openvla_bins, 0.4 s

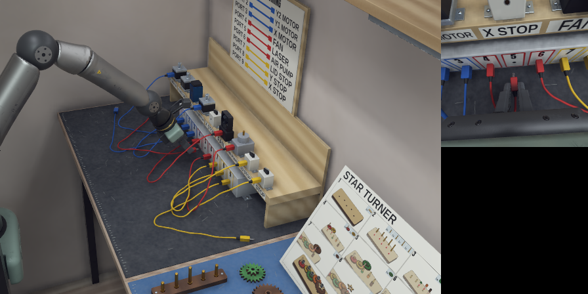R -102 3 1817, 49 58 65, 41 51 -76, 12. Camera 1025, 4 -84 -54

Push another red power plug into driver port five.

138 126 130 131 132 125 0
